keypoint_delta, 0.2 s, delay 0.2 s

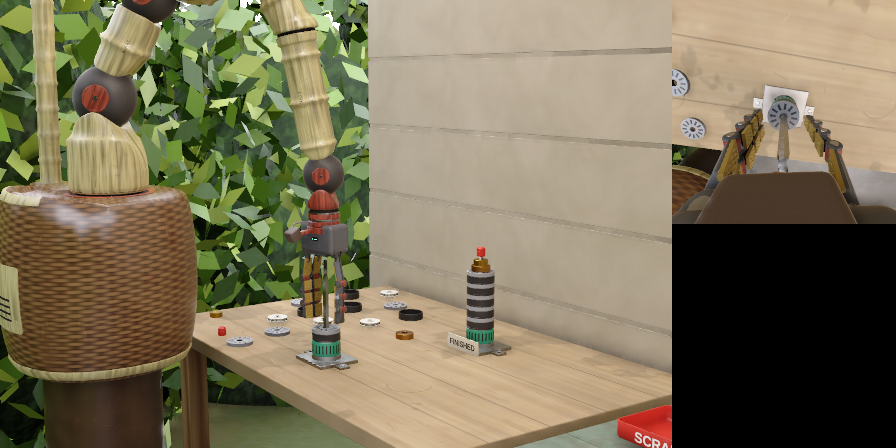R -26 475 1937, 0 100 0, 68 0 -73, 67. Base. Camera 581, 0 15 99, 100 1 0

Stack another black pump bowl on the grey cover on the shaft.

R499413500499499500499500500 B500500500
